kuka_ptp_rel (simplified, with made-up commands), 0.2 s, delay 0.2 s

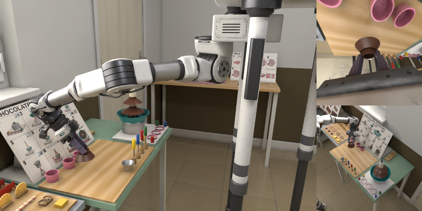R joints -53 93 115 72 56 94 -40, 702 150 112, -51 -26 -82, 46 -89 0, 37. Torso joints 674. Base. Camera 176 947 562, 26 -92 -29, -96 -27 0

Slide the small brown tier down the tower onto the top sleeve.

PTP_REL {A1 0.99, A2 2.20, A3 -2.10, A4 4.65, A5 -2.24, A6 -0.83, A7 -5.36}
GRIP(23.8)
